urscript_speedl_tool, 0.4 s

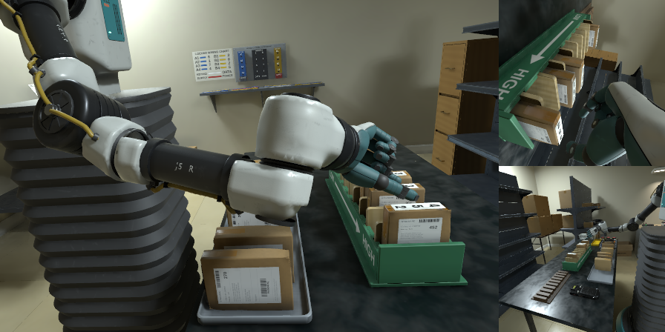R 204 188 427, 84 54 -5, 7 -3 100, 24, tips 15 20 124, 15 75 125, 6 44 70, -10 41 62, -22 41 55. Base. Camera 1093, -3 31 95, 100 9 0

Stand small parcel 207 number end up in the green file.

speedl(in_tool([0.087, 0.081, -0.190, 0.01, -0.09, -0.01]), a=5)
rq_move(188)
set_thumb([0.000, 0.000, 0.000])
set_index([0.000, 0.000, 0.000])
set_middle([0.000, 0.000, 0.003])
set_ring([0.000, -0.002, 0.008])
set_little([-0.001, 0.000, 0.005])
set_base([0.000, 0.000, 0.000])
